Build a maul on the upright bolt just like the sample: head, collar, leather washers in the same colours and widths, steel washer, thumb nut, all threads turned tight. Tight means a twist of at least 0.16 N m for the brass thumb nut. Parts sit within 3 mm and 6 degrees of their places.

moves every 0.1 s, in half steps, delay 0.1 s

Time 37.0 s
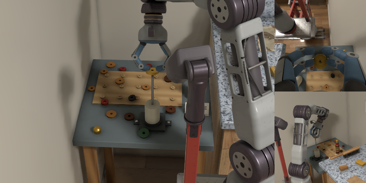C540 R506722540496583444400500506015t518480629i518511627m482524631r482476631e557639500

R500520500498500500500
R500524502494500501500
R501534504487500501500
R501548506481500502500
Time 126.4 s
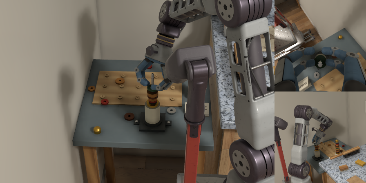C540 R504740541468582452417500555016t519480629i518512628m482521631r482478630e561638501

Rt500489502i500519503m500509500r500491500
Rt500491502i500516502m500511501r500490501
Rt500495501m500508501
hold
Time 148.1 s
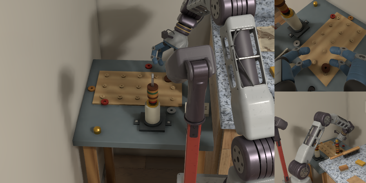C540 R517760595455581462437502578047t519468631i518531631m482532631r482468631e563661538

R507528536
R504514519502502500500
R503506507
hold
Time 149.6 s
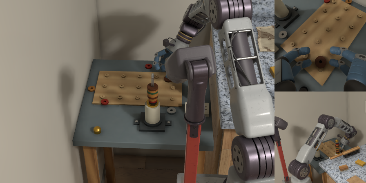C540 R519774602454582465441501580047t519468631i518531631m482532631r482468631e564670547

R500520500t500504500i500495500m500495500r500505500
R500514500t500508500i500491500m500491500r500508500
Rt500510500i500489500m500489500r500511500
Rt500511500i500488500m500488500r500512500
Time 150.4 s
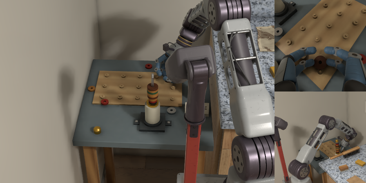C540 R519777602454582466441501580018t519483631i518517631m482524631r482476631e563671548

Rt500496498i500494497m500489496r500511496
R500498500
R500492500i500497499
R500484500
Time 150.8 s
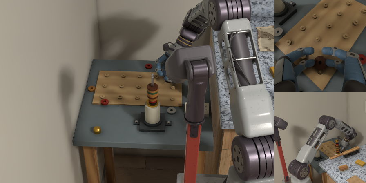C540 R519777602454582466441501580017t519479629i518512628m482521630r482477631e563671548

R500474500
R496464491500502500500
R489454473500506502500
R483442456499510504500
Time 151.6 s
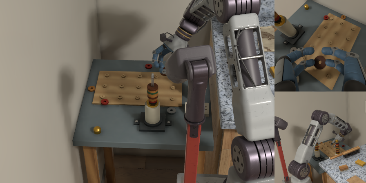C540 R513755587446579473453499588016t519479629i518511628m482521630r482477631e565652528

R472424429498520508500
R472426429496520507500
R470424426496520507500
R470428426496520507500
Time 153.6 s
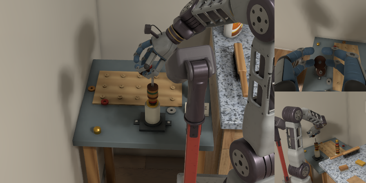C540 R495720544430571492489500599016t519479629i518511628m482521630r482477631e576631473

R533500507
R537500508
R529500506
R518504504
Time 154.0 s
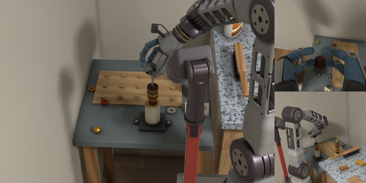C540 R501720545430571492489500599016t519479629i518511628m482521630r482477631e576631473

R506508501
R500512500
R500514500
R500516500
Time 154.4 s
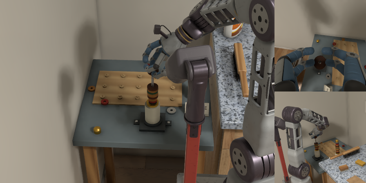C540 R503722545430571492489500599016t519479629i518511628m482521630r482477631e576631473

R500516500
R500518500
R500526500
R498534500
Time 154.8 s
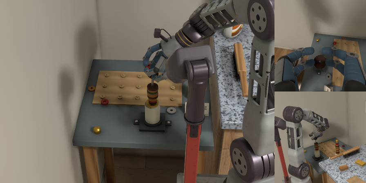C540 R503725545430571492489500599016t519479629i518511628m482521630r482477631e576631475

R500544500
R500544500
R500534500
R500520500t500498500i500505501m500497498r500505497
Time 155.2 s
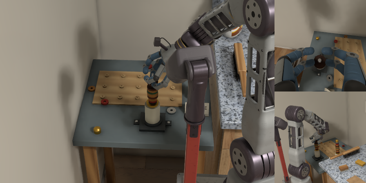C540 R503733545430571492489500599016t519479629i518511628m482521630r482477631e574632479

R500512500t500493502i500514503m500505500r500498499
Rt500490502i500519503m500510501r500492500
R500502500i500516502m500511501r500491500
hold
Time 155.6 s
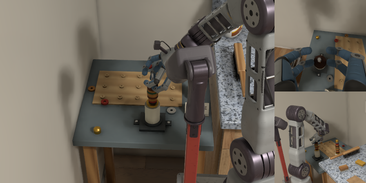C540 R503735545430571492489500599038t519471631i518525630m482526630r482473631e573632481

Rm500504500
Rm500501500r500499500
R500496500
R500490500
R498480500
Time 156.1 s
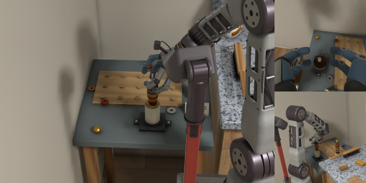C540 R503735545430571492489500599047t519468631i518531631m482532631r482468631e573632481

R498470500
R491458506t500502500i500497500m500496500r500503500
R477444520499502504500t500504500i500496500r500504500
R455454540499504506500m500496500r500504500
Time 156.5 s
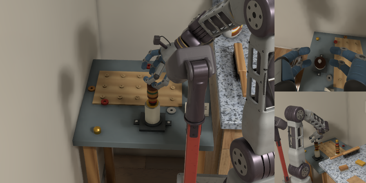C540 R501728546430571492489500599045t519469631i518530631m482530631r482469631e575631478

R433484556498506510500t500503499m500498499r500502499
R421520567500506510500t500504498i500495498m500495498r500505498
R418540569500508512500t500501500i500499500m500499500r500501500
R423552568500508512500m500500501
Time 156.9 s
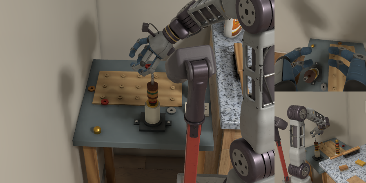C540 R488726557425566495493500600036t519474630i518526630m482526630r482474630e567634491

R425558566500508512500i500502501m500502501
R427562565501508513500t500499500
R427566565501508513500
R428568563501508513500
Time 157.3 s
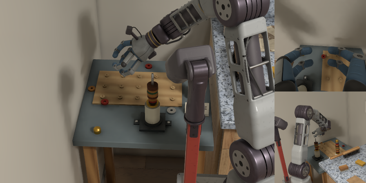C540 R472738570420560498498500600038t519473630i518527630m482527631r482473631e556642508

R430568561501508513500
R430570559501508513500
R432572559501508513500
R435572556501508513500
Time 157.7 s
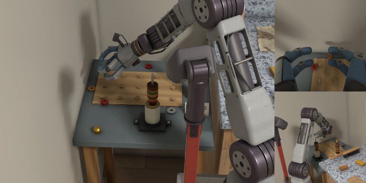C540 R458751583416553502502500600038t519473630i518527630m482527631r482473631e545655524

R445566550500506510500
R457554538501504506500
R472538525
R485520511
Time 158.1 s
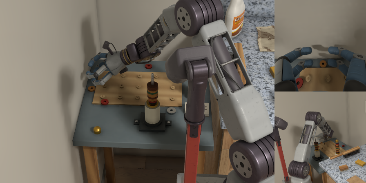C540 R447763592413549505506500600038t519473630i518527630m482527631r482473631e537666533

R495508505
hold
hold
hold
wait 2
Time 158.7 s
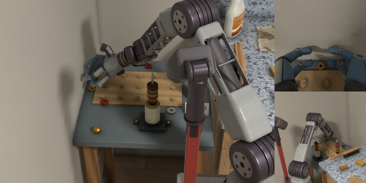C540 R446765593413548505506500600038t519473630i518527630m482527631r482473631e537667533

hold
R500516500
R500532502
R500548502
R500548500
R500542500
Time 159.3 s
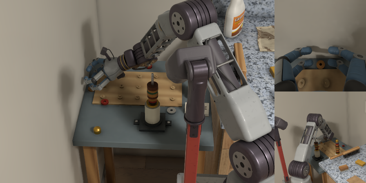C540 R446771593413548505506500600038t519473630i518527630m482527631r482473631e535672537

R500532500
R500522500
R498516500
R494506501
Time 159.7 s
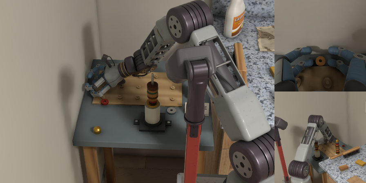C540 R446777593413548505506500600038t519473630i518527630m482527631r482473631e534675539

R490504500
R492504500
hold
Rt500502500i500499501m500498500r500501500
Rt500506501i500496501m500495500r500505500
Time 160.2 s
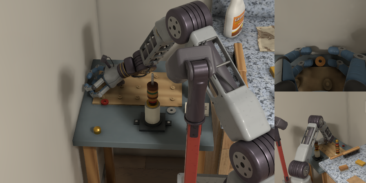C540 R445778593413549505506500600038t519473630i518527630m482527630r482473631e533675539

Rt500509501i500492501m500492500r500509500
R494502499500500500500t500511500i500489501m500489500r500512500
Ri500489501m500488500r500512500
Rt500506501i500491501m500495500r500505500
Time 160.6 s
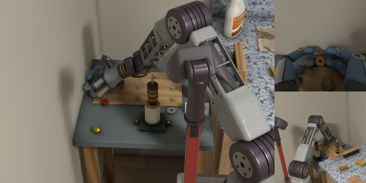C540 R445778593413548505506500600024t519481630i518521630m482521631r482479631e533675539

Rt500505501i500496501m500500499r500500499
Rt500495501i500501500m500497498r500504498
Rt500495500i500499499m500493497r500507497
Rt500495499i500497498m500492496r500508496
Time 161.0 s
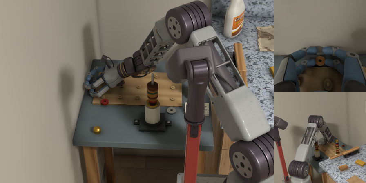C540 R445778593413548505506500600011t518486629i518513629m482519631r482481631e533675539

Rm500492497
Rt500499500m500492497r500509496
Ri500498499m500491496
Rt500500501i500498499m500490496r500510495
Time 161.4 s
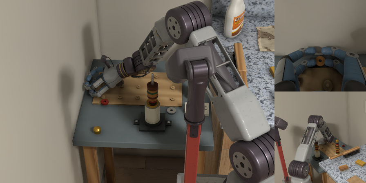C540 R445778593413548505506500600011t518483628i518511628m482519631r482481631e533675539

hold
Ri500499500
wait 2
Rr500510496
R498502500
R502496500
R504488499
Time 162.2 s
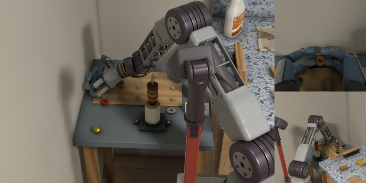C540 R445778593413548505506500600009t518484628i518509627m482519631r482481631e533675538

R508476500
R515468497r500510495
R526458485
R535448469500498498500
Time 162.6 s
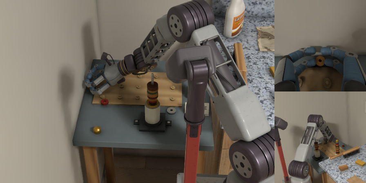C540 R447773592413549505506500600010t518483629i518509627m482519631r482481632e536670536

R546434455501494496500t500500499
R556428446499492496500
R561422443499492496500
R561424441499492496500
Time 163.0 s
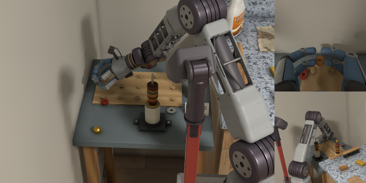C540 R457759583414550502503500600010t518483628i518509627m482519631r482481632e545656525

R562424439499492496500
R562426439499492496500
R562428439501492494500
R564430440501492494500
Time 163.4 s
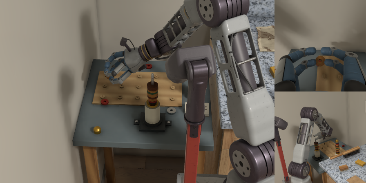C540 R470744571415553498498500600010t518483628i518509627m482519631r482481632e556643510

R566430438499492496500
R566432436499492496500
R566434436499492496500
R567438434499492496500
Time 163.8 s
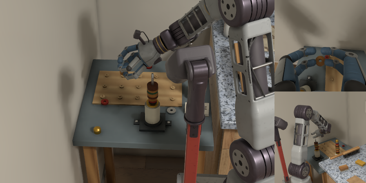C540 R483730558417555494493500600010t518483628i518509627m482519631r482481632e567635493

R564448440499494496500
R556458446501496496500
R541474462
R526486475
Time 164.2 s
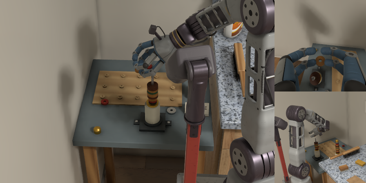C540 R494721548418557492490500600010t518483628i518509627m482519631r482481632e574632480

R512498490498498500500
hold
hold
hold
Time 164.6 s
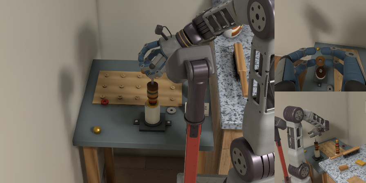C540 R498719544419557491489500599010t518483628i518509627m482519631r482481632e576631476

hold
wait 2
R512500500
R524500503
R530502504
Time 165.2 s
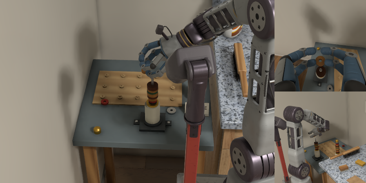C540 R500719544419557491489500599010t518483628i518509627m482519631r482481632e576631475

R523504505
R514508503
R506512501
R500514500
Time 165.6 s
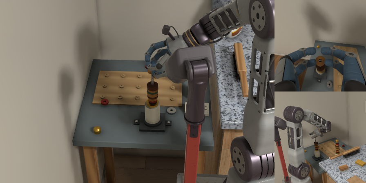C540 R503720545419557491489500599010t518483628i518509627m482519631r482481632e576631476

R500514500
R500514500
R500516500
R500520500
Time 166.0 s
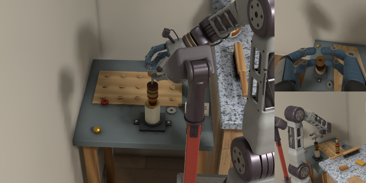C540 R503724545419557491489500599010t518483628i518509627m482519631r482481632e576631478

R500524500
R500528500
R500532500
R500532500
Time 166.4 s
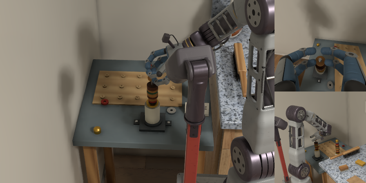C540 R503729545419557491489500599010t518483628i518509627m482519631r482481632e575632482

R500528500
R498520500t500498501i500504501m500495497r500506496
R500512500t500493502i500512503m500503499r500498498
R500504500t500490503i500517503m500508499r500492499
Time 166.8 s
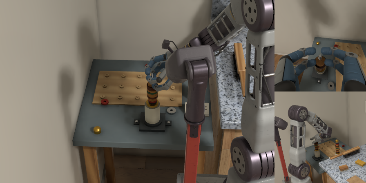C540 R503734545419557491489500599015t518481629i518512628m482519631r482481631e574633485

R500502500t500491502i500515502m500509500r500491500
hold
hold
Rm500501500r500499500
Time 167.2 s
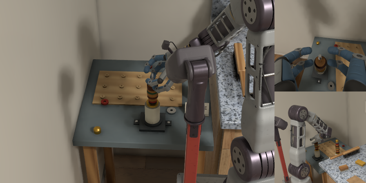C540 R503734545419557491489500599038t518473631i518526630m482527630r482473631e574633485

R500496500
R500492500
R502482500
R502472500
R514460509
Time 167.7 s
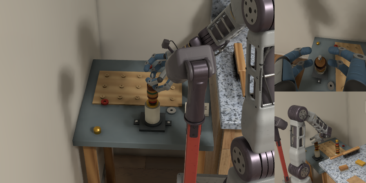C540 R503732545419557491489500599039t518472631i518527630m482527631r482472631e574632484

R536452524500498498500
R542460552501494496500
R528484581501492494500
R505514601499492494500
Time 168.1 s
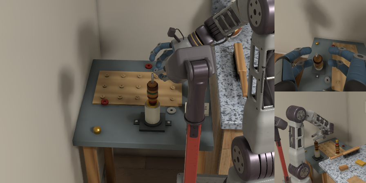C540 R510723552420559489486500599039t518472631i518527630m482527631r482472631e575633485

R490530604501490494500
R483542603501490494500
R479548600501492494500
R478552597501492494500
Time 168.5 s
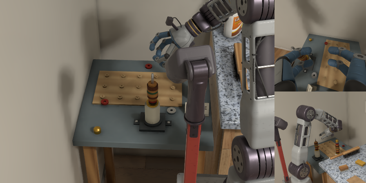C540 R508728570423562484480500598039t518472631i518527630m482527631r482472631e572638503

R478556597503492495500
R480558596503492495500
R480560594503492495500
R483562592501492494500
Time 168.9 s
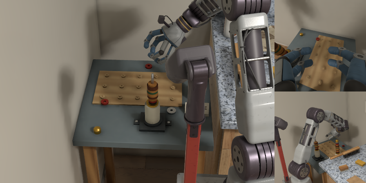C540 R504741592427566480473500596039t518472631i518527630m482527631r482472631e566652529

R485562591503492495500
R487564591503492495500
R487564591503492495500
R490564586501492494500
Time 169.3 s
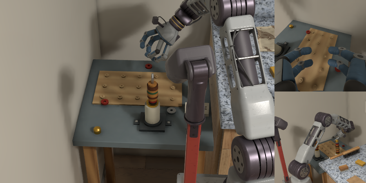C540 R501754611432569476467500594039t518472631i518527630m482527631r482472631e562670546

R492556576503494496500
R496546560
R498530540
R499516522
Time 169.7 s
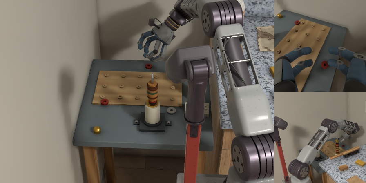C540 R499764624434571474463500593039t518472631i518527630m482527631r482472631e560683555

hold
hold
hold
hold
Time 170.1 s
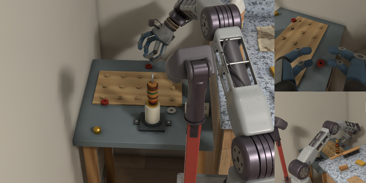C540 R499766627434571474464500593039t518472631i518527630m482527631r482472631e560687557

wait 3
R498514500
R498530502
R498544502
R500546500
